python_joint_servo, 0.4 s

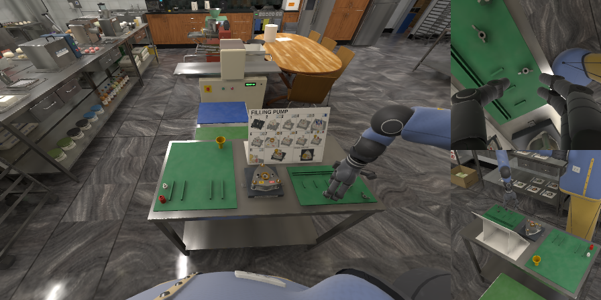R joints 113 80 -125 131 -78 -5 -8, 481 -487 82, -1 0 -100, -84 54 1, 55, tips 0 -43 177, 15 35 178, -15 34 178. Torso joints 783. Base. Camera 134 -12 718, 68 -2 -73, -3 -100 -1
arm.servo_j([1.967, 1.400, -2.184, 2.292, -1.365, -0.096, -0.135])
arm.gripper.move(0.055)
arm.move_thumb(0.000, -0.043, 0.177)
arm.move_index(0.015, 0.035, 0.178)
arm.move_middle(-0.015, 0.034, 0.178)
torso.move(0.783)
base.move(0.000, 0.000, 0.000)

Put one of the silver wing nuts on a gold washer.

arm.servo_j([1.929, 1.402, -2.194, 2.281, -1.331, -0.137, -0.152])
arm.gripper.move(0.039)
arm.move_thumb(0.000, -0.036, 0.176)
arm.move_index(0.015, 0.030, 0.178)
arm.move_middle(-0.015, 0.031, 0.178)
